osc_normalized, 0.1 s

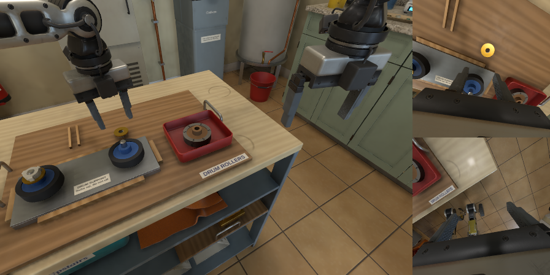R 375 -276 163, 0 0 -100, 0 -100 0, 110. L 528 123 100, -1 0 -100, 46 -89 -1, 55. Base. Camera 121 -16 387, 72 -14 -68, -19 -98 0

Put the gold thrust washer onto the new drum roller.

[0.000, 0.000, 0.000, 0.000, 0.000, 0.000, -1.00, 0.042, 0.014, -0.035, 0.001, 0.005, 0.114, 0.00, 0.000, 0.000, 0.000]
